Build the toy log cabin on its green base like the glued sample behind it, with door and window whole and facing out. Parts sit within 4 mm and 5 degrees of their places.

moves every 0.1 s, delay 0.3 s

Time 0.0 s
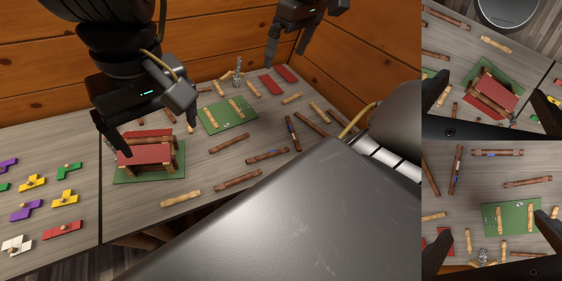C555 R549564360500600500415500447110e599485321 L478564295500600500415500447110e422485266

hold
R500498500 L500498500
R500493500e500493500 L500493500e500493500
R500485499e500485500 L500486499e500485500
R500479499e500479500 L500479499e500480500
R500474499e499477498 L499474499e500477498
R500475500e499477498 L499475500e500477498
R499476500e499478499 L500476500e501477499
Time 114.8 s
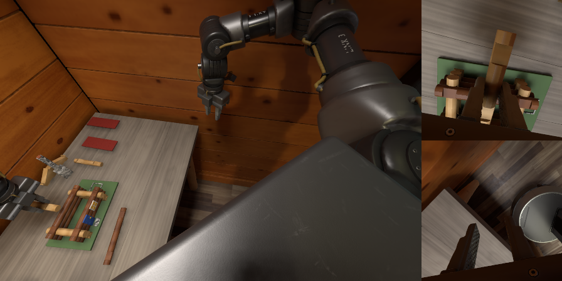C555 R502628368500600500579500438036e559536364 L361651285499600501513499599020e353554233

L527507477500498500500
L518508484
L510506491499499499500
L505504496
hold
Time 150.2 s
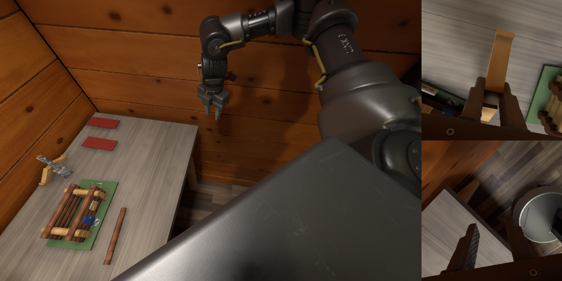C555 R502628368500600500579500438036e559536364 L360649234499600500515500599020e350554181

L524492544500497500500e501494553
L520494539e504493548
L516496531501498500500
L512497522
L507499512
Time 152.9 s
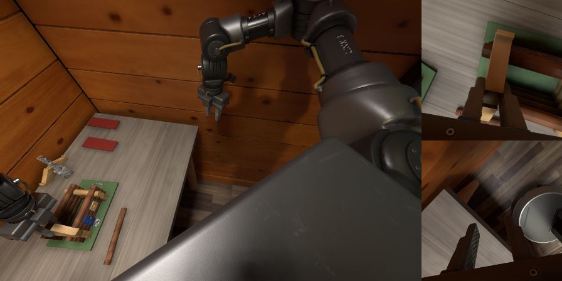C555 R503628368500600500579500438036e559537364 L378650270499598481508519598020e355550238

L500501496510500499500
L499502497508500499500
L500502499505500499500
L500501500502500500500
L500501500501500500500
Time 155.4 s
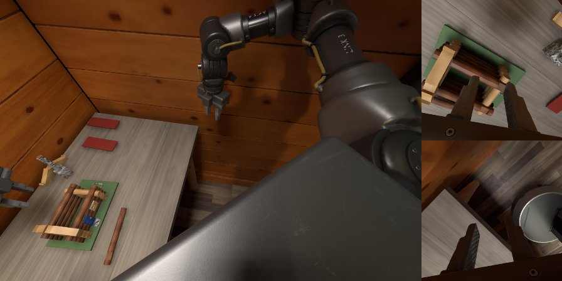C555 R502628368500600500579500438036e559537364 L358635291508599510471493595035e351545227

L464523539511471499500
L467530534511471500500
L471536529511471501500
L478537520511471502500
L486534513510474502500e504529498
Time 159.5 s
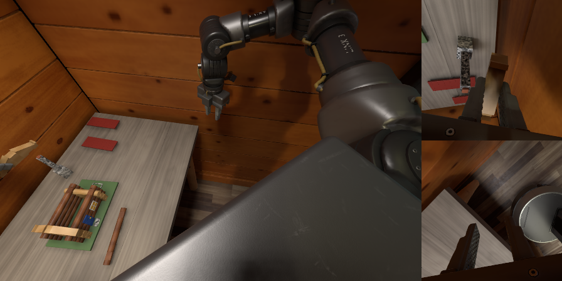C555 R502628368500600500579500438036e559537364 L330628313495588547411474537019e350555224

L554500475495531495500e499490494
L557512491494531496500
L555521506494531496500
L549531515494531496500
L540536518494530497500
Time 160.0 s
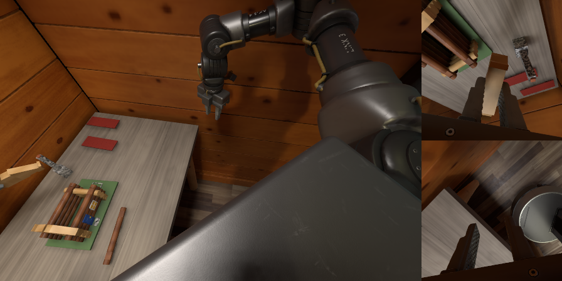C555 R502627369500600500579500438036e559536364 L351620295526590535442485580019e348546210

L529537515495529499500
L519534509495526499500
L509524504496519500500
L504515501498512500500
L501506499499506500500
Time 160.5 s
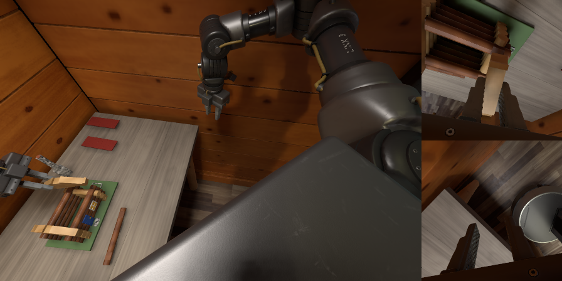C555 R502628368500600500579500438036e559536364 L372638301542591506493497600019e355551237

L500502498
hold
hold
L500506501507499500500
L500512502513499499500
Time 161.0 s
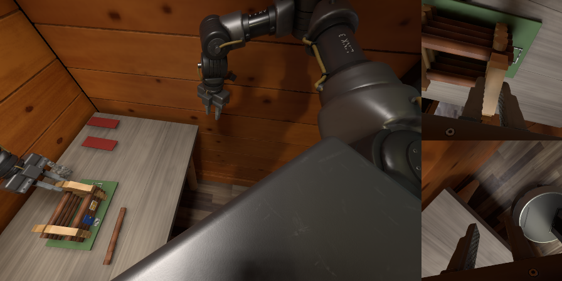C555 R502627368500600500579500438036e559536364 L374643302542590496509500600019e361553250

L499513500514499499500
L498510498511499499500
L499507498507499499500
L501504500
L501502499500500500500
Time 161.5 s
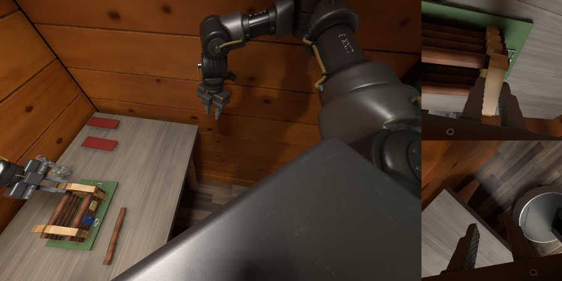C555 R502627369500600500579500438036e559536364 L374648302543590511508484598019e356557240

L500501498498500500500
L500500498495500501500
L500500500491500501500
L500501501490500501500
L501502502490500501500
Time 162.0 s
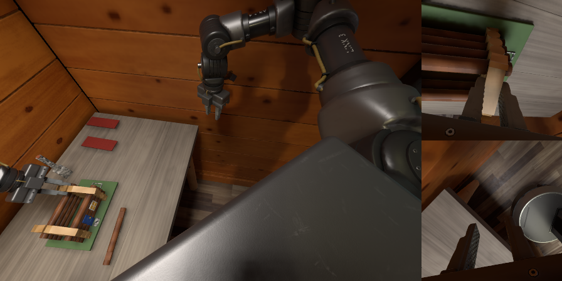C555 R502627368500600500579500438036e559536364 L374650301544589513507482598019e354559236

L501502502492500501500
L500502502495500500500
L500501501498500500500
hold
hold
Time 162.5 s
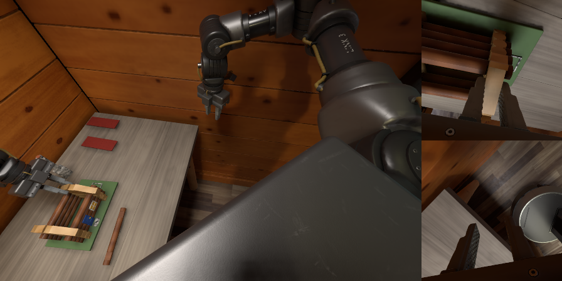C555 R502628368500600500579500438036e559536364 L374650302542591499507498600019e360558248

hold
L500501500500500500540
L500501500500500500540
L500500500500500500540
L500499500500500500540
L500499500500500500540
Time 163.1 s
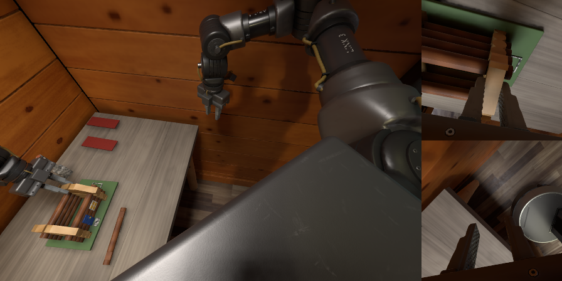C555 R502627368500600500579500438036e559536364 L374651302542591498507499600021e361558250

L500500499500500500540
L500500500500500500532
L500500500
hold
hold
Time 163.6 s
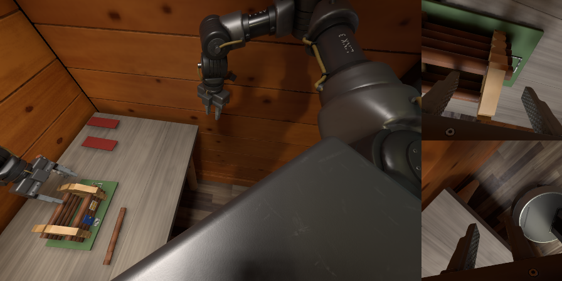C555 R502627368500600500579500438036e559536364 L374651302542591497507499600093e361558250

L500496500
L500488499
L507481499
L520477500
L535482496500500501500e493488488
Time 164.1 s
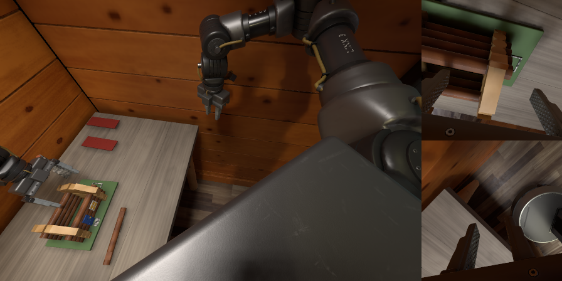C555 R502627368500600500579500438036e559536364 L374650302542591497507499600110e361558250

L546493489500500503500
L550503480500500507500
L548507474500499510500
L545510467501499511500
L540513462501499512500
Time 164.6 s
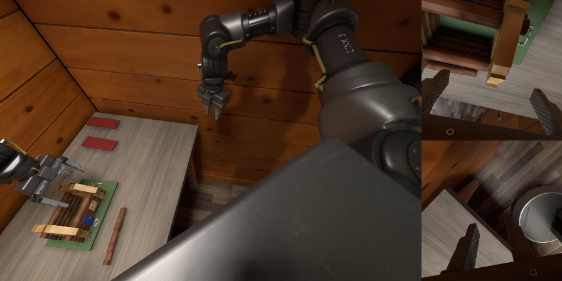C555 R502627368500600500579500438036e559536364 L389642299539592498507500600110e358553244

L535516459500499512500e504508507
L529520457500499512500e506511511
L520524460500499512500e509515515
L511527468500500511500e511521516
L505523479500500509500
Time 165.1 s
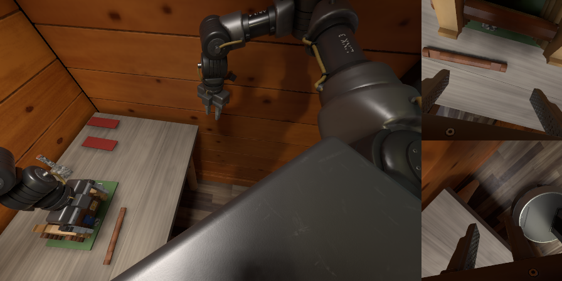C555 R502628369500600500579500438036e559537364 L411649281517599499505500600110e357557243

L503518488500500506500
L501510496500499504500
hold
hold
L500500500
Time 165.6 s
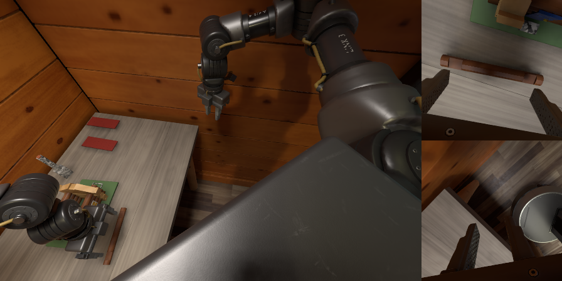C555 R502628368500600500579500438036e559536364 L415661268501600500504500600110e362566249

hold
L500504502499500500500
L500511505497500500500
L500517506496500500500
L500518505496500500500
L500516502497500500500
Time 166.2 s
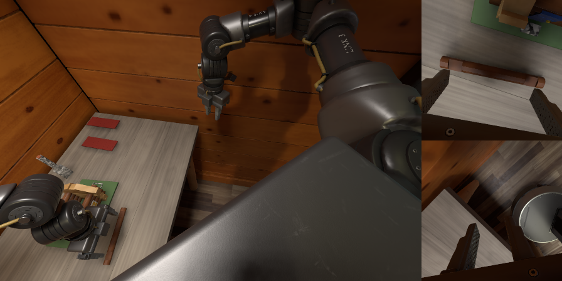C555 R502628368500600500579500438036e559537364 L415662268500600500504500600110e363568251

L500511500
L500507499
L500505500
L500503499
L500501498
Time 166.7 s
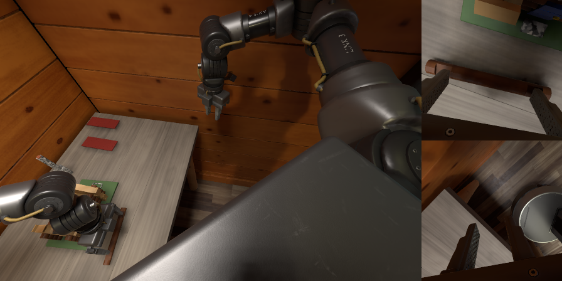C555 R502628368500600500579500438036e559536364 L415670270500600494504506600110e366573253

L500500496
L500500495
L500500496
hold
L500501500501500500500
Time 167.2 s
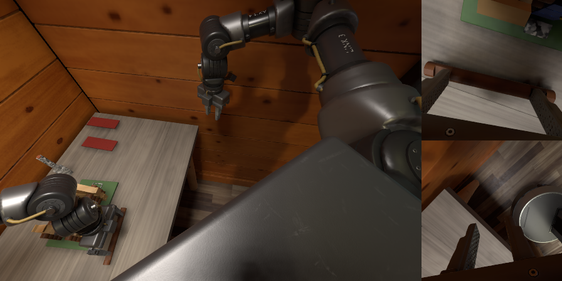C555 R502628368500600500579500438036e559537364 L415672269500600494503506600110e366574252

L500502500503500500500
L500502499504500500500
L500502499504500500500
hold
L500501500
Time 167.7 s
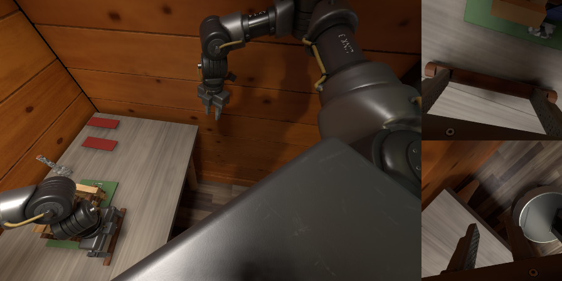C555 R502628368500600500579500438036e559537364 L415672268500600496503504600110e365575251

hold
hold
hold
L500500500500500500490
hold
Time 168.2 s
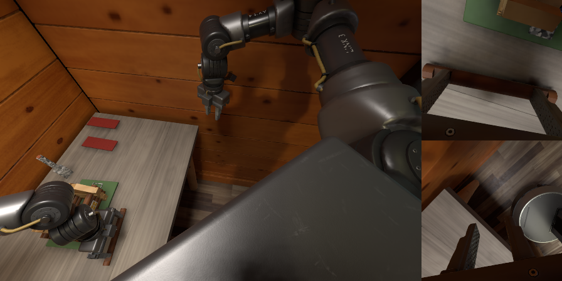C555 R502628368500600500579500438036e559537364 L415673268500600500503500600110e364576249

hold
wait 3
L500497500
L500490500
L499479500
L498467501e494471504
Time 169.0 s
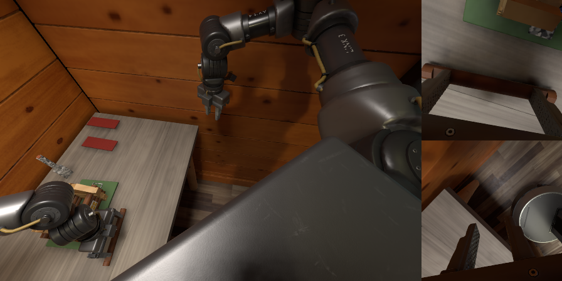C555 R502628368500600500579500438036e559537364 L415673268500600500503500600107e364576249

L494458503500501500500
L489456505
L483458508500501500500
Re500500500 L476462511500501500500e490458486
L469467515500502500500e490456483
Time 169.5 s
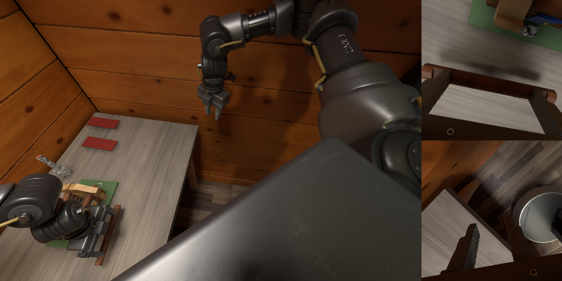C555 R502628368500600500579500438036e559536364 L414659269500600500504500600107e362565250

L464473518e491467480
L462480519500501500500e491481479
L460486519500501500500e492488481
L461490519e495491487
L466495516500501500500e497495492
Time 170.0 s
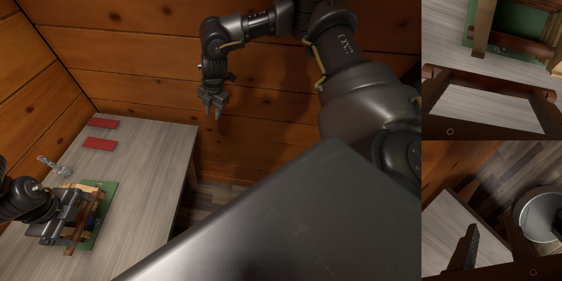C555 R502628369500600500579500438036e559537364 L400641275500600500506500600107e357545242

L475497512
L484499508
L492500504
hold
L499499500
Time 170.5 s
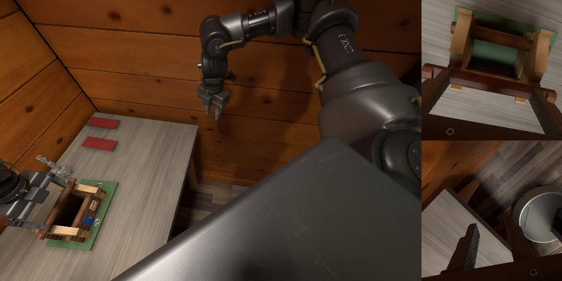C555 R502628368500600500579500438036e559536364 L382636284501600500508500600107e355541236

hold
L500500500
L500505500
L500512501500501501500
L500515501
L501511500
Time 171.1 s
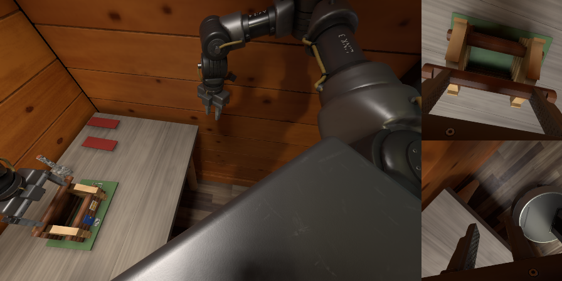C555 R502628368500600500579500438036e559537364 L380636285500600500508500600107e355541236

L501507500
L500505500
L500504500
L500504500
L500504500
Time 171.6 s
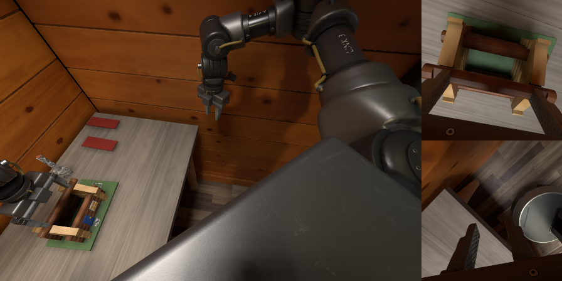C555 R502628368500600500579500438036e559537364 L380641286500600500509500600107e355544238

hold
hold
L500501500499500500500
L500498501497500500500
L500498500497500500500
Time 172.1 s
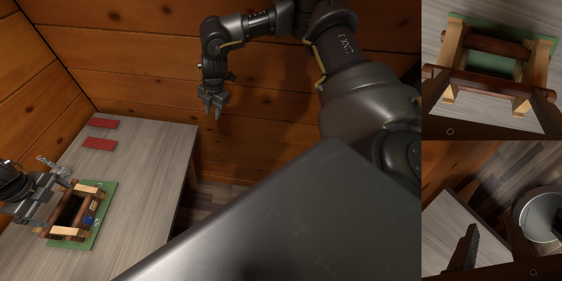C555 R502628368500600500579500438036e558537364 L380642286499600498509502600107e355545239

hold
L500500498501500500500
L500501499503500500500
L500503499504500499500
L500503499503500499500
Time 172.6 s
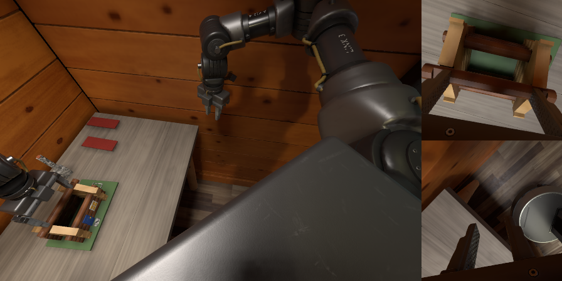C555 R502628368500600500579500438036e559536364 L380642286499600495509505599107e356544241

L500502500502500500500
L500500500
hold
hold
L500500500500500500510
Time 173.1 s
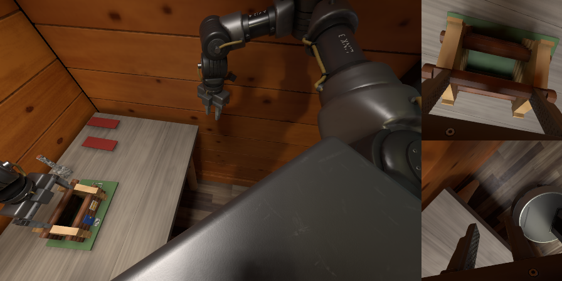C555 R502628368500600500579500438036e559536364 L380643285500600500509500600107e355546238

hold
L500499500
L500495500
L500489500
L498480502
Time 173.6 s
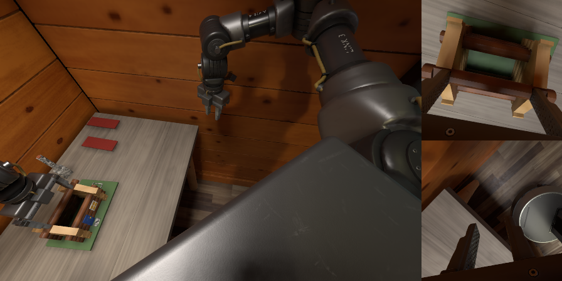C555 R502628368500600500579500438036e559537364 L380643285500600500509500600110e355546238

L496473504
L494473506e502481499
L492478507e503483501
L493485506
L495492505
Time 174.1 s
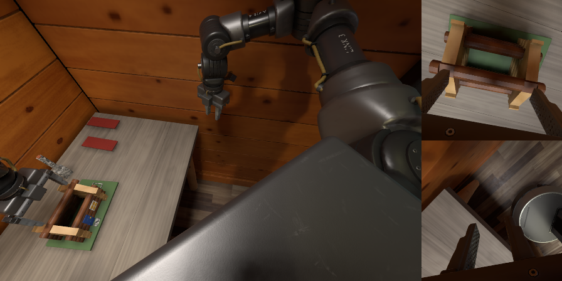C555 R502628368500600500579500438036e559537364 L379635286500600500509500600110e355541236

L497497503
hold
hold
hold
B500500501
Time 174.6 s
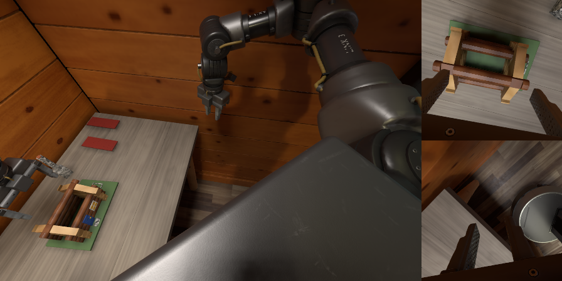C555 R502628368500600500579500438036e559537364 L376628289500600500509500600110e356536237

B500500504
B500500509
L500500499 B500500514
B500500519
B500500523
L499500499 B500500527
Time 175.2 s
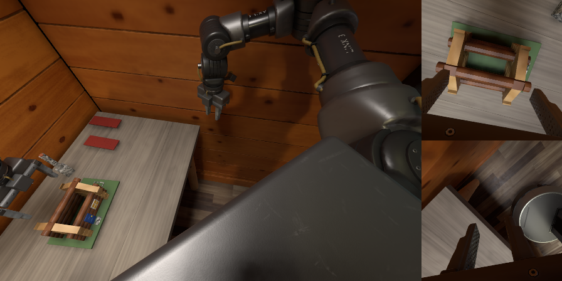C555 R502628368500600500579500438036e559537364 L376628289500600500509500600110e356536237

R499500500 B500500531
B500500536
B500500541
B500500545
B500500549
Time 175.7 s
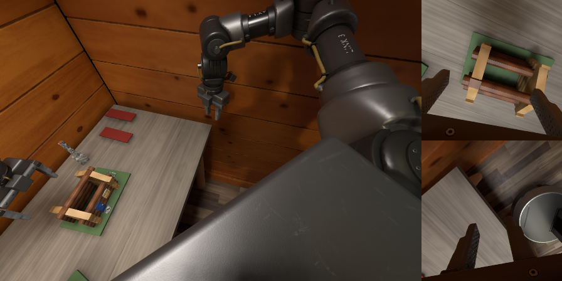C555 R502628368500600500579500438036e560537363 L376628289500600500509500600110e356536238

L500500499 B500500553
R499499499 B500500555
B500500560
B500500562
B499500566
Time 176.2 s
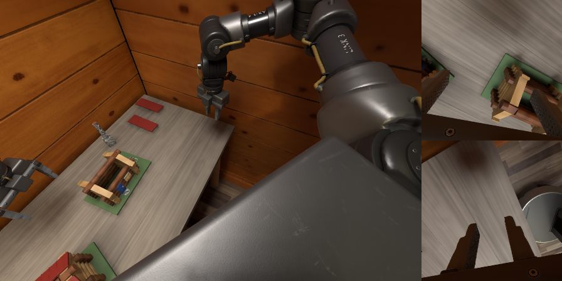C555 R502628368500600500579500438036e562537363 L376628289500600500509500600110e356536239

R500500500 L500499499 B499500570
B500500572
B500500574
B500500577
B500500579
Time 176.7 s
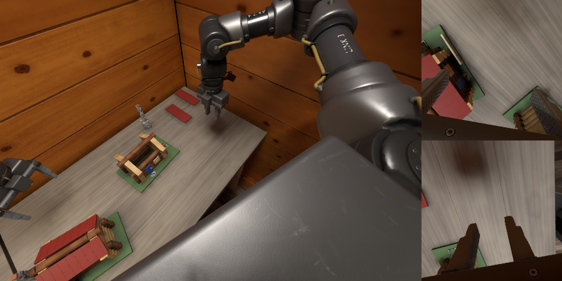C555 R502628368500600500579500438036e562537362 L375628288500600500509500600110e356536240

B500500582
L500500499 B500500583
B500500585
L500500499 B499500586
B499500586
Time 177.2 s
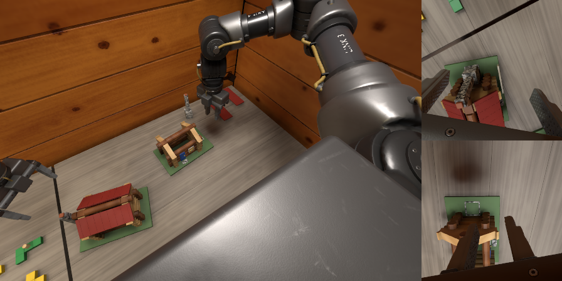C555 R502628368500600500579500438036e563537362 L376628288500600500509500600110e356536241

B500500587
B500500588
B500500589
B500500588
L500499499500499500500 B500500588
